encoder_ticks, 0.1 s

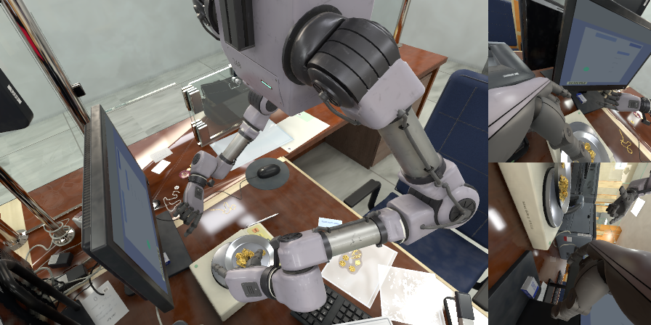R joints -26 -1 76 -76 40 -11, 338 -120 148, 85 4 -53, 3 99 12, 55, tips 15 -1 124, 25 94 126, 5 43 74, -11 40 66, -27 38 59. L joints -35 25 129 63 -55 10, 260 171 279, -21 -72 -66, -98 19 10, 72, tips 15 12 123, 26 -105 125, 5 -43 74, -11 -40 66, -27 -37 60. Torso joints 684. Base. Camera 361 498 955, -30 -65 -70, -86 50 -9
1757,2038,2916,1186,2507,1924,55,15,-1,124,25,94,126,5,43,74,-11,40,66,-27,38,59,1651,2335,3510,2769,1425,2157,72,15,12,123,26,-105,125,5,-43,74,-11,-40,66,-27,-37,60,684,0,0,2048

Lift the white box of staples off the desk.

1753,2040,2928,1179,2506,1935,55,15,-2,124,25,94,126,5,43,74,-11,40,66,-27,38,60,1649,2340,3518,2767,1426,2165,71,15,12,123,26,-104,124,5,-43,74,-11,-40,66,-27,-38,59,659,0,0,2048
